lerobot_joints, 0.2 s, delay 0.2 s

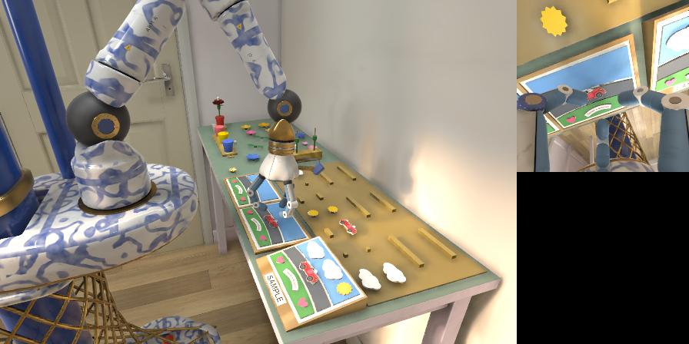R joints -20 34 -29 124 18 33 119, 405 -57 48, -12 -10 -99, -75 -64 15, 44, tips 0 -30 133, 26 15 133, -26 14 133. Torso joints 527. Base. Camera 191 -660 470, 25 86 -44, 96 -29 -3
{"j1.pos": -20.4, "j2.pos": 34.2, "j3.pos": -29.4, "j4.pos": 123.7, "j5.pos": 17.8, "j6.pos": 33.3, "j7.pos": 118.6, "grip.pos": 31, "thumb_x.pos": 0.0, "thumb_y.pos": -30.2, "thumb_z.pos": 132.8, "index_x.pos": 25.8, "index_y.pos": 15.4, "index_z.pos": 132.7, "middle_x.pos": -25.6, "middle_y.pos": 14.5, "middle_z.pos": 132.6, "t1.pos": 526.8, "forward.pos": 0.0, "left.pos": 0.0, "turn_left.pos": 0.0}

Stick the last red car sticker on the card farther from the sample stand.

{"j1.pos": -15.7, "j2.pos": 36.5, "j3.pos": -25.7, "j4.pos": 117.5, "j5.pos": 12.1, "j6.pos": 33.3, "j7.pos": 105.9, "grip.pos": 31, "thumb_x.pos": 0.0, "thumb_y.pos": -30.1, "thumb_z.pos": 132.7, "index_x.pos": 26.2, "index_y.pos": 15.7, "index_z.pos": 132.7, "middle_x.pos": -25.4, "middle_y.pos": 14.8, "middle_z.pos": 132.2, "t1.pos": 527.6, "forward.pos": -0.1, "left.pos": -0.1, "turn_left.pos": 0.0}
